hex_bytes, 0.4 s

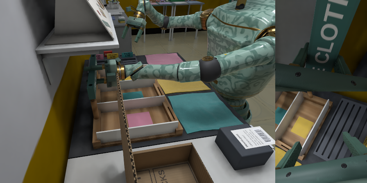R -49 317 1018, -41 79 -46, -75 0 67, 98. L -212 353 636, -99 -1 -17, -1 100 -1, 50. Base. Camera 522, -1 57 82, 100 1 0

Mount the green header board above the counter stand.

8008008008008008001C97FF8287FF800800800A34800800800
